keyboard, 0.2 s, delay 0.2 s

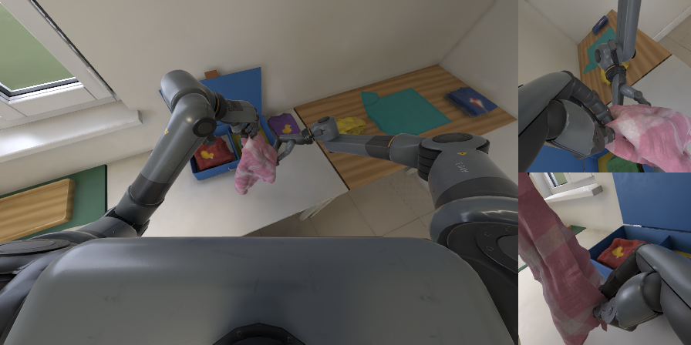R 65 591 363, -49 57 -66, -80 2 60, 0, tips 16 39 124, 24 49 124, 6 47 125, -13 48 121. L -36 416 343, 4 99 13, -90 9 -43, 0, tips 18 -44 122, 25 -58 123, 6 -52 126, -13 -50 121. Base. Head 0 63. Camera 780, 0 89 45, 100 0 0

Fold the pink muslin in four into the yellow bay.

R> d5 r7 w5 i2 e3 l1 L> a5 f4 s2 q6 l1
